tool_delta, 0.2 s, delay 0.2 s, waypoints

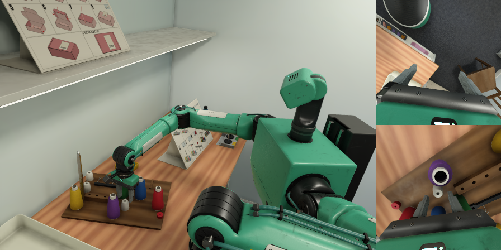R -206 809 919, 0 100 0, -90 0 44, 49. L 65 496 295, 0 100 0, 6 0 -100, 110. Base. Camera 881, 4 43 90, 100 -8 0

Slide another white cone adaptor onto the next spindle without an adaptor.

R501499537500500499500 L500499500500500500500 B500499500
